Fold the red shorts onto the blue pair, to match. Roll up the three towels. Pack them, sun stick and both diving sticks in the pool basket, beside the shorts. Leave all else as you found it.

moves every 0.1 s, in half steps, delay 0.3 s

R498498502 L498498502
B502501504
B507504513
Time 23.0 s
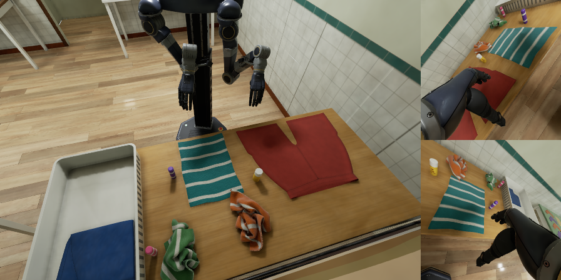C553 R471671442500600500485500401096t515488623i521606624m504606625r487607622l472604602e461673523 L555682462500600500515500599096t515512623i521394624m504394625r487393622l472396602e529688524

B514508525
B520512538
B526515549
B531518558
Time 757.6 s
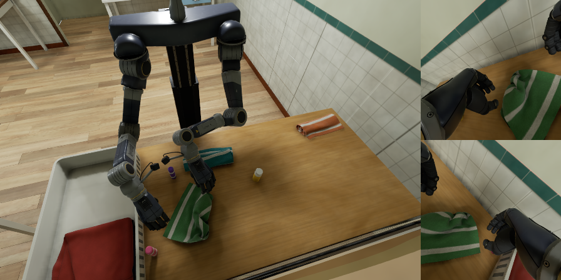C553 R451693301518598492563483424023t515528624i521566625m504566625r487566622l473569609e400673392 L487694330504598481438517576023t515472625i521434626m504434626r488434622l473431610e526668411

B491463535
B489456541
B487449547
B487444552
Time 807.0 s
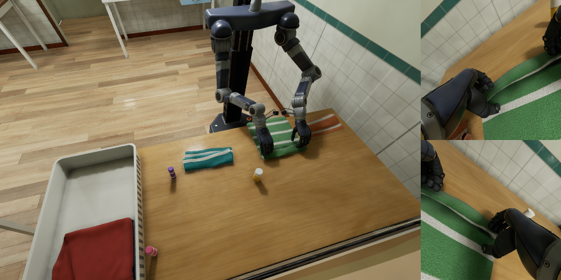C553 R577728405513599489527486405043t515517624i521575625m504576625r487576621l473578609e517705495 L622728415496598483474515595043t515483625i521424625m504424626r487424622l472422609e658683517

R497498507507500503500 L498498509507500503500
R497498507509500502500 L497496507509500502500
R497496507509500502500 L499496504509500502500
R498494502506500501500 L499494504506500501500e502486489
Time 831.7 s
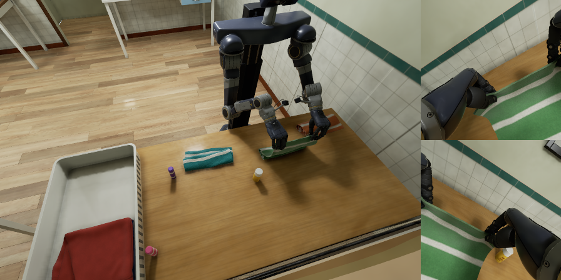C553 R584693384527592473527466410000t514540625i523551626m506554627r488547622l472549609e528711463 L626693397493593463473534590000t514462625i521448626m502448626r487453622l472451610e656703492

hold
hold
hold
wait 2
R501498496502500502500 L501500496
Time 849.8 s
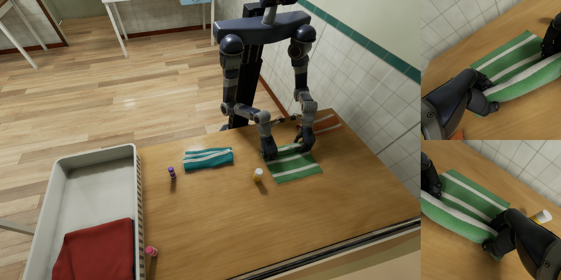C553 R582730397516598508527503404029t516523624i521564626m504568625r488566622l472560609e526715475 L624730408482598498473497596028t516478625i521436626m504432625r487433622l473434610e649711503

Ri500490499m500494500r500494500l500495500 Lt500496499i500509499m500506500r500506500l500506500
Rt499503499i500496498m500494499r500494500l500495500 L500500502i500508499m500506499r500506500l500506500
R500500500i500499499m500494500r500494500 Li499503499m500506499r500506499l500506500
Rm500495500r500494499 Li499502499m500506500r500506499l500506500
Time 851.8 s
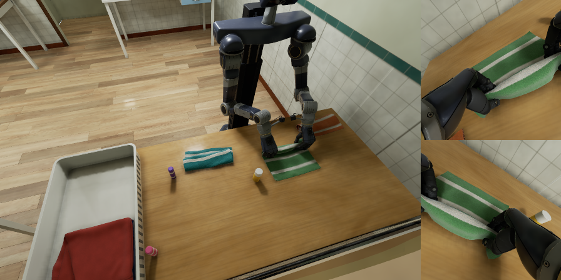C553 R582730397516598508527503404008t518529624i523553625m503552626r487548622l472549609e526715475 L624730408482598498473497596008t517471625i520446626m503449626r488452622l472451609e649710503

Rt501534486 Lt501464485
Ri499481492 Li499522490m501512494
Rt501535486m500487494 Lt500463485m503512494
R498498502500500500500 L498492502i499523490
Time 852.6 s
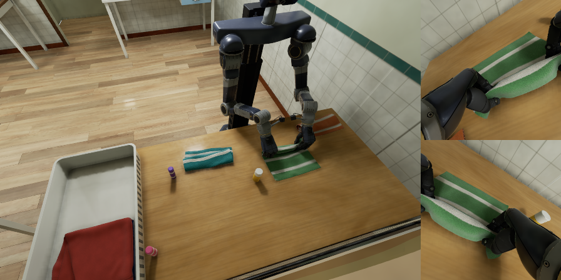C553 R582729397517598507526503404007t519529625i525552626m503550627r487548622l472549609e526715474 L624729408482598498473497596007t520470625i520447627m502450627r488453621l472451609e649710503

R498466502491500498500i499478491 L500468500491500498500
R498464500489500498500 L500464500489500498500
R500462500487500497500t501536485 L500460500487500497500e508496498
R502458500487500497500t501537485 L500458500487500495500
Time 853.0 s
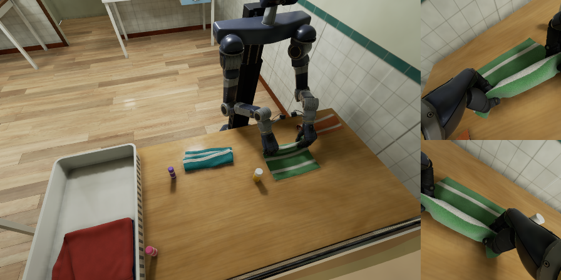C553 R582723397517598503527498404007t518530625i520554627m503550627r488548622l472549609e526714474 L624723408484598494474502597007t520470625i521447626m502450627r488453621l472451609e650710502

R500456500487500497500 L500456500487500495500
R500456500487500497500i498478490 L500456500485500497500
R500456500487500495500 L498456500485500497500
R498456502487500495500 L498456502487500497500
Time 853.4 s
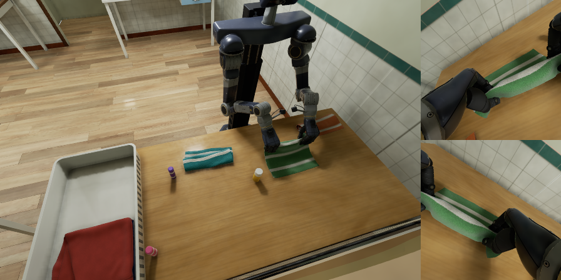C553 R582714396520598493526488404007t518530625i521554627m503550627r487548622l472549609e527714473 L624714407487598485474511596006t520470625i521446627m502450627r488453621l472451609e651709502

R497456505485500497500 L497456507487500497500
R498456509485500497500 L496456509485500495500
R497456513485500495500e494500499 L497458513485498495500
R496458517485500495500 L495458515485500497500
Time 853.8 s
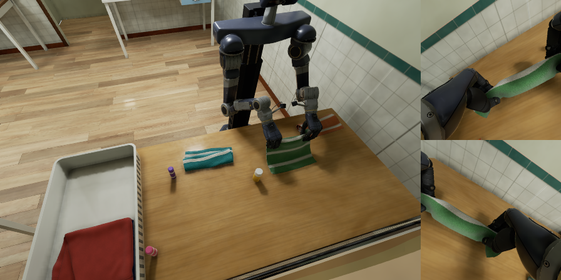C553 R582705395523596484526478406007t519531625i522555627m503551628r487548622l472549609e527714473 L624705407489596475475522594006t520469625i521446627m502450627r488453621l472451609e651709501

R494458518487500497500 L494456518485500497500e505498503
R494456522487500497500 L494456522485500495500
R494458522487500497500 L496458521487500495500
R495474515491500498500 L495474515491500498500
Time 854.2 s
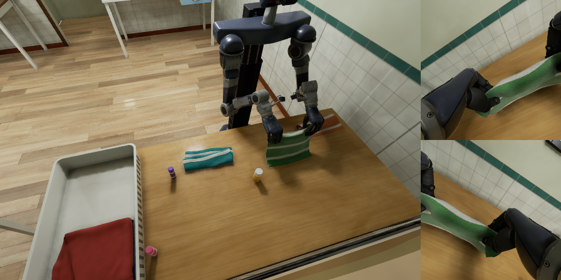C553 R582695398525593473525467409007t519532625i523556627m502551628r487548622l472549609e526714473 L624695409491593464475533591006t520469625i521446627m502450627r488453621l472451609e651709502

L497490507
hold
hold
hold
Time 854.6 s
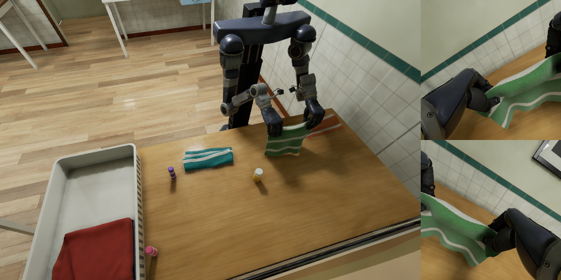C553 R581688401527590466524460412007t519532625i523556627m502552628r487548622l472549609e526714474 L623688412494590457476541588006t521468625i521446627m502449627r488453621l472451609e651709502

hold
B496500500
B484500499
B469500499
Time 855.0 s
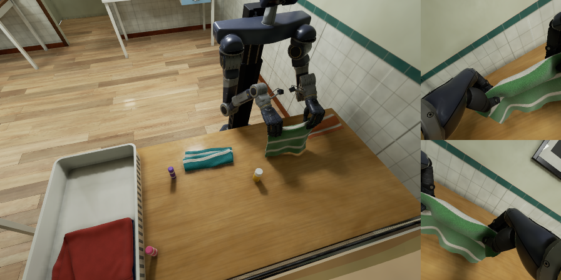C553 R581688401527590466524460412007t519532625i523556627m502552628r487548622l472549609e526714474 L623688412494590457476541588006t521468625i521446627m502449627r488453621l472451609e651709502

R497492513 B456500499
B448501498
B444501498
B444500498
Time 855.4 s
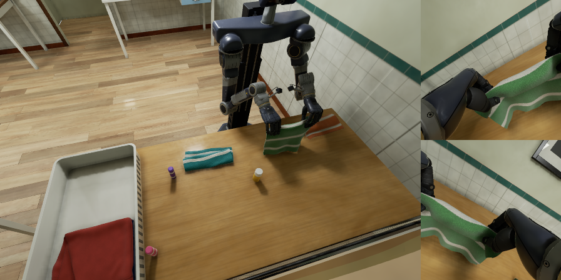C553 R578689409527590467524460411007t519532625i523556627m502552628r487548622l472549609e522714486 L620688420493590457476540588006t521468625i521446627m502449627r488453621l472451609e647710514

B450500498
B460500498
B473500499
B487500500
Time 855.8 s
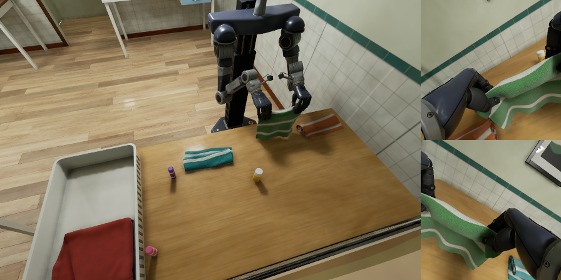C553 R571688434527590466523460412007t519532625i523556627m502552628r487548622l472549609e516714509 L613688445493590457477541588006t521468625i521446627m502449627r488453621l472451609e641709537

hold
hold
hold
hold
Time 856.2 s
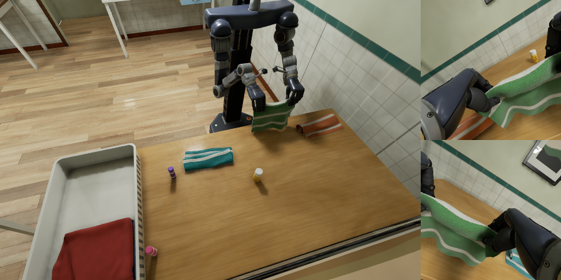C553 R568688444527590466523459412007t519532625i523556627m502552628r487548622l472549609e514714517 L610687455493590456477541588006t521468625i521446627m502449627r488453621l472451609e639709544

hold
R499498504 L499498504
hold
hold
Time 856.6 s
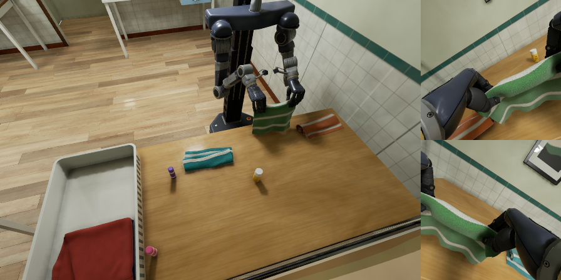C553 R568688443527590466523460411007t519532625i523556627m502552628r487548622l472549609e514714517 L610688454493590457477541588006t521468625i521446627m502449627r488453621l472451609e639709544

R496498519496500499500 L494500522498500498500
R490498541493500497500 L491500543493500497500
R490498549493500497500 L490498549491498498500
R490498547494500499500 L490498547493498497500
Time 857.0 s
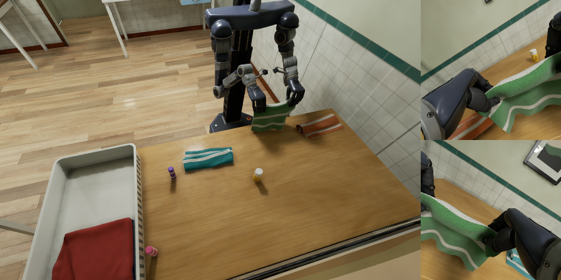C553 R568688443527590466523459412007t519532625i523556627m502552628r487548622l472549609e513715519 L610688454493590457477541588006t521468625i521446627m502449627r488453621l472451609e638710546

R491500543494498499500 L489500541493498497500
R492500539493498497500 L490500539494500499500
R492500539493500497500 L490498539494500499500
R490500539492500500500 L490498539493498497500
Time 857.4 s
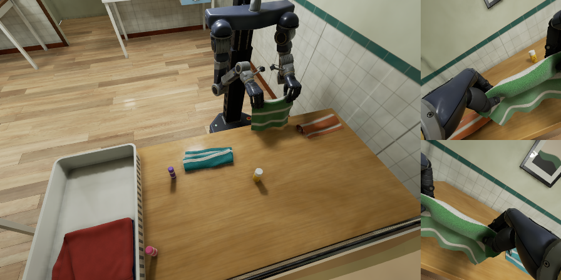C553 R566688453528588462523455414007t519533625i523556627m502552628r487548622l472549609e511716530 L608688464495588452477546586006t521468625i521445627m502449627r488453621l472451609e626715559

R490504539494500499500 L488502537493498497500
R490510537496500499500 L490508537e382462589
R491520535 L491520535496500499500e405450592
R493528532498500498500 L493530532e443448594
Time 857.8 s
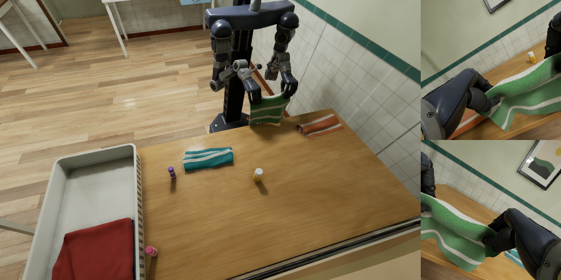C553 R564688461529586457523450416006t520533625i523557627m502552628r487548622l472549609e506716544 L606688472496586448477550584006t521468625i521445627m502449627r488453621l472451609e601714576

R494532522496500499500 L495536524498500498500e480460576
R498534511496500499500 L498534511496500499500e493468555
R501538504496500499500 L500538502e494474540
R500540500496500499500 L500540500496498499500
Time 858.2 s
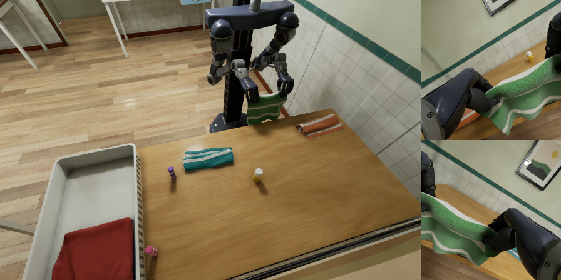C553 R562693468530585456522449417006t520533625i523557627m502552628r487548622l472549609e500711561 L604693480497584446477552583006t521468625i521445627m502449627r488453621l472451609e588704594

R500542500496500499500 L500542500
R500540500 L498540502496500499500
R500526500498500498500 L500524502
hold
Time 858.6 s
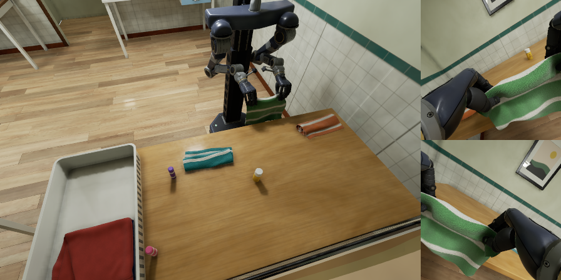C553 R562702469530583453522446419006t520533625i523557627m502552628r487548622l472549609e497705571 L604702480498583444477554581006t521468625i521445627m502449627r488453621l472451609e586699602

hold
L500500500
hold
hold
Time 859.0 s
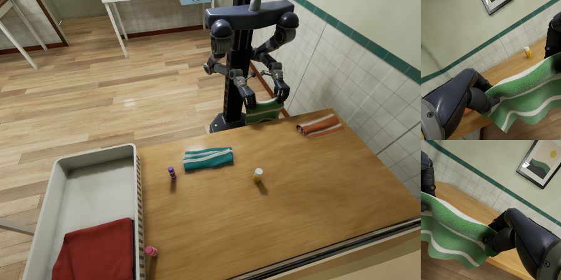C553 R562706469531582453522445419006t520533625i523557627m502552628r487548622l472549609e496704574 L604706480498582443478555581006t521468625i521445627m502449627r488453621l472451609e587698604

hold
hold
hold
hold
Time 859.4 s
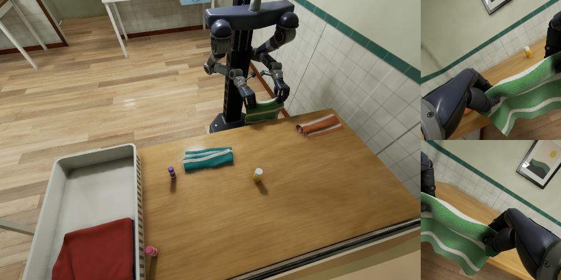C553 R562706469531582453522445419006t520533625i523557627m502552628r487548622l472549609e496704573 L604706480498582443478555581006t521468625i521445627m502449627r488453621l472451609e587698604

hold
hold
hold
hold
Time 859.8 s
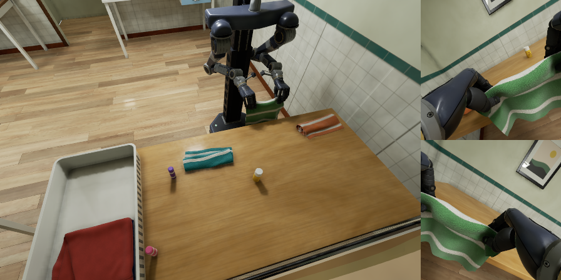C553 R562706469531582453522445419006t520533625i523557627m502552628r487548622l472549609e496704573 L604706480498582443478555581006t521468625i521445627m502449627r488453621l472451609e587698604

hold
hold
hold
hold
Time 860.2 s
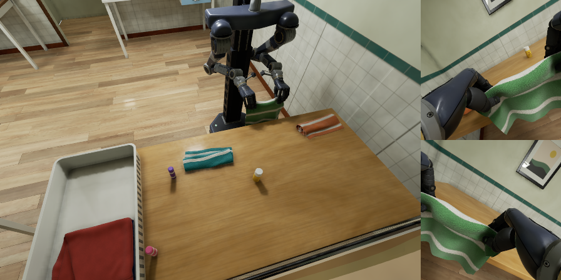C553 R562706469531582453522445419006t520533625i523557627m502552628r487548622l472549609e496704573 L604706480498582443478555581006t521468625i521445627m502449627r488453621l472451609e587698604

hold
hold
hold
hold
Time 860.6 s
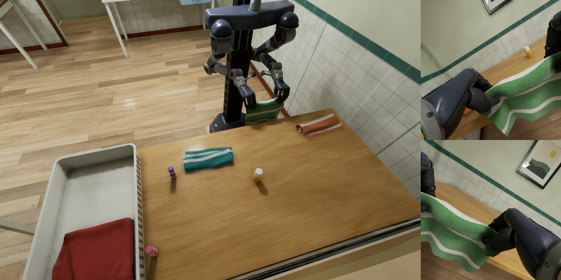C553 R562706469531582453522445419006t520533625i523557627m502552628r487548622l472549609e496704573 L604706480498582443478555581006t521468625i521445627m502449627r488453621l472451609e587698604

hold
hold
R502508491 L503510493500500500500
R505518485500500500500 L505520485
R506522480 L506522480502500500500
